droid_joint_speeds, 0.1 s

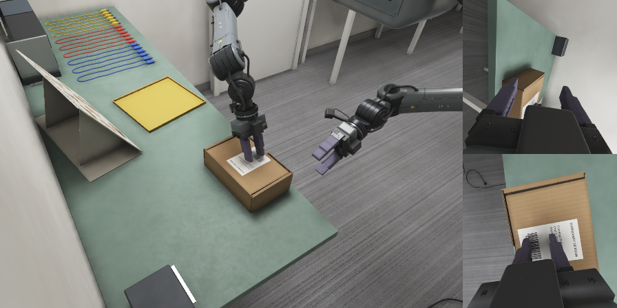R joints 53 21 -81 85 -62 -20 46, 422 25 913, -2 37 -93, 100 8 1, 34. L joints -34 27 -46 121 54 -12 95, 310 180 954, 91 7 -42, 42 3 91, 80. Torso joints 572. Base. Camera 891 580 1622, -41 -59 -70, -84 54 3

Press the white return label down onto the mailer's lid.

[-0.03, 0.47, 0.24, 0.69, -0.12, 0.00, 0.34, 0.21, -0.04, 0.06, 0.02, 0.03, 0.00, 0.00, 0.02, 0.12, -0.001, 0.000, 0.000, 0.00]
